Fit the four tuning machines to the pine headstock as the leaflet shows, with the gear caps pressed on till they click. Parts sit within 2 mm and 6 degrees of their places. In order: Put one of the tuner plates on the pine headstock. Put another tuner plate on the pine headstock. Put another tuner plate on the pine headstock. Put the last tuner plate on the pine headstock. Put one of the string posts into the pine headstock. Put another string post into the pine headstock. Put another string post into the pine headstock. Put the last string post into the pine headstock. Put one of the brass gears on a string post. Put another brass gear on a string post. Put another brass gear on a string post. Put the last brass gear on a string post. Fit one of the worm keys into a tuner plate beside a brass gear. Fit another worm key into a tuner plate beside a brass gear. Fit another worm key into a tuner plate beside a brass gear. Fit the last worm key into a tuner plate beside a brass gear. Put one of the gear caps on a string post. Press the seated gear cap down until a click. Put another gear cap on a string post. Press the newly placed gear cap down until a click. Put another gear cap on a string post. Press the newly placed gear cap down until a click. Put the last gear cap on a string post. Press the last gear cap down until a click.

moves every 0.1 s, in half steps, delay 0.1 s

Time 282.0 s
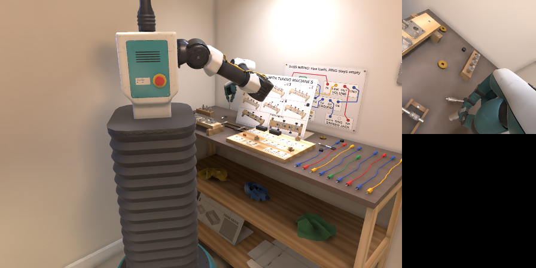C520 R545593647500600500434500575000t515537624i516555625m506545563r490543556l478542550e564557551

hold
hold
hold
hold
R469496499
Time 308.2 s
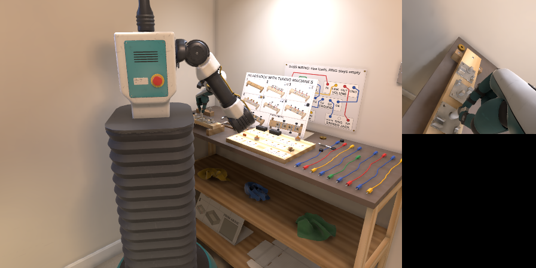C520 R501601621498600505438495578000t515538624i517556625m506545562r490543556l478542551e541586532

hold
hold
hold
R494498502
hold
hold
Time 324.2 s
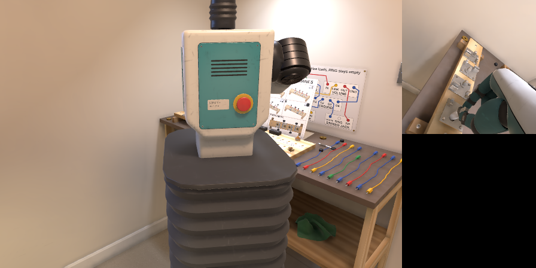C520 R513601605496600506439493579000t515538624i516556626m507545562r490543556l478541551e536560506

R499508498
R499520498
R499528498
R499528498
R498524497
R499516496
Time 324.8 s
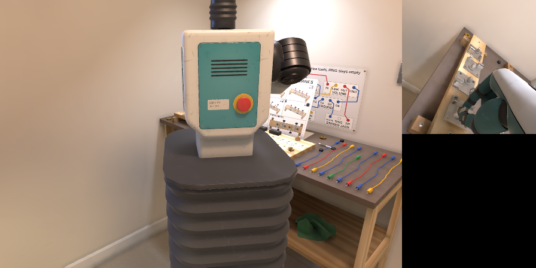C520 R513608606496600505439493579000t515538624i516556626m507545562r490543556l478541551e537560506

R498508497
R499502498t501508497i501492497
R499498498t500503499i500497499
Rt500499500i500501500
Rt500497500i500503500
Rt500495500i499505500
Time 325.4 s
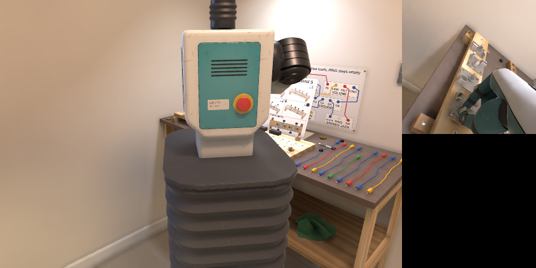C520 R513610606496600506439493579000t515537624i516558626m507545562r490543556l478541551e537561506

Rt500494500i499506500m500499505r500498504l500499502
Ri499504500m500499504l501498505
Rt500498500m500499507r500498507l500499504
Rr500500504
Rm499500504r500500504l500500502
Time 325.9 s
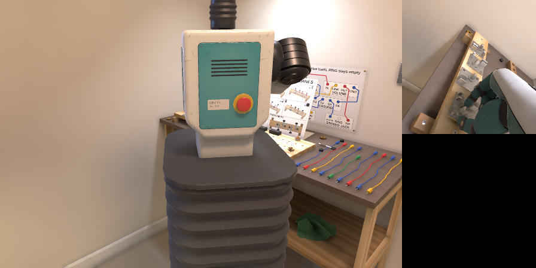C520 R514610606496600506439493579008t515531624i515563626m507544569r490541562l478540556e537561506

hold
Rm500500502r500500502l501500502
Rm500500502r500500502l501500502
Rm500500502
R498486497m500500502r500499501
R498466497l500499501
R498462497
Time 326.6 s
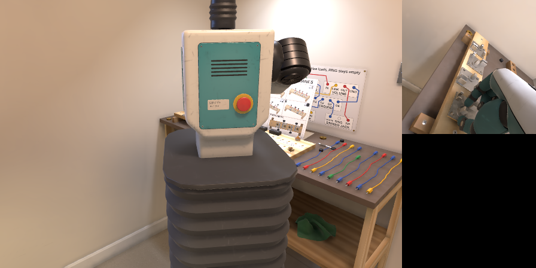C520 R513608606496600506439493579008t515531624i515563626m506544573r490541566l479539559e537561506

R498476497
hold
R499496498
hold
hold
Rt500495501i500506501
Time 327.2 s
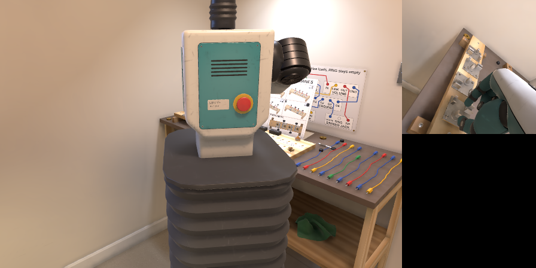C520 R513605606496600506439493579008t515531624i515563626m507544574r490540566l478539560e536560506

Rt500483502i499520502
Rt500468501i499533500
Rt500464498i500534497
Rt500473497i501522496
hold
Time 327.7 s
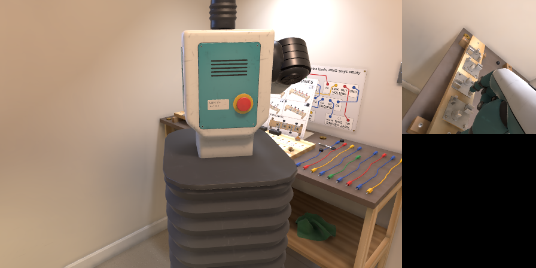C520 R513605606496600506439493579065t515493624i515603625m506544574r490540566l478539560e536560506

hold
hold
hold
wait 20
R516476488502504499500t500504501i500498501
R534456476502508499500t500515501i500488501
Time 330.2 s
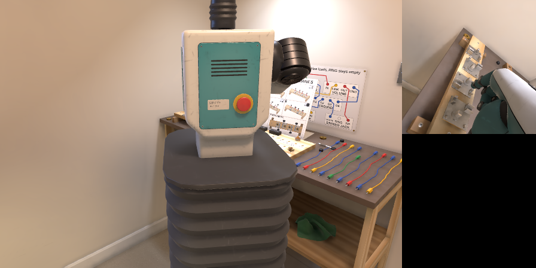C520 R514604605496600506440493580070t515489623i515603625m506544574r490540566l478539560e536562505

R563456461502514496500t500516499
R584468449502518493500t500513496i500489496
R598482441503522490500t500510489i500490488
R600486439503522490500t501511485i501488483
R600488439503522490500t501511487i501490486
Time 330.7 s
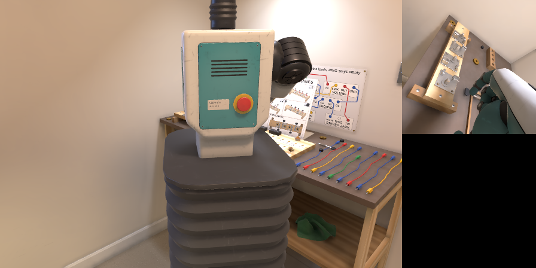C520 R535596593503600509453494588036t516512614i516581614m506544574r490540566l478539560e543577495

R600488442501522492500t500504496i500498498
R600490442501524492500t500503499i500499501m500500499r500500499l501501499
R601490444499526493500t500504499i500497499m500500501r500500501l501500500
R604492444498530497500t500502498i500498497m500500501r500500501
R605492446497532500500t500501498i500499498
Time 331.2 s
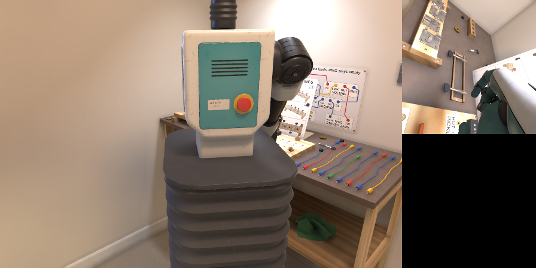C520 R562594579510599508473495596025t516519607i516575608m506544574r490540566l479539560e557587485

R604496448497534502500i500498499r500500499
R606496450498536504500t501502499i501495499m500500498r500500498l500501499
R604498454498538507500t501505499i501493498m500500497r500500497l500500497
R602498455499540508500t500501500i500499500m499500500r500500501l500500501
R601498454499540508500i500502501m500500501r500500501l500500501
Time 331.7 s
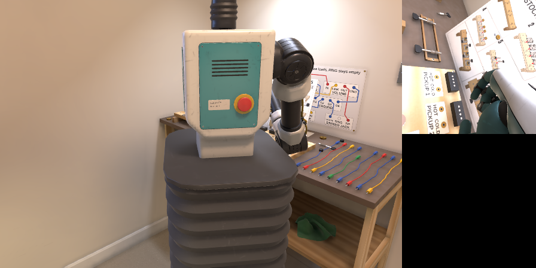C520 R588595567507600504505496600019t517522606i517570607m506544573r490540565l479539558e583589473

R603498453499540508500m500500502
R601498454499538508500
R602498455502538509500
R605502458503536508500
R605504466502532509500
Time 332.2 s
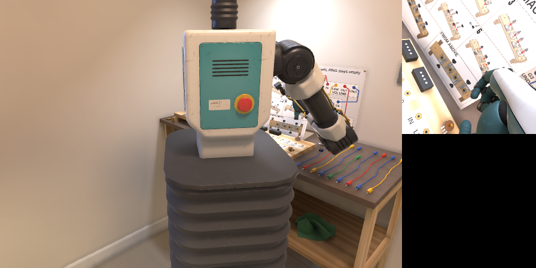C520 R615595555501600503538497592022t516521606i517573608m506544574r490540566l479539559e615575456

R606512486
R604520510500500503500
R593530534498482501500
R579534552499470498500
R561538561498462497500
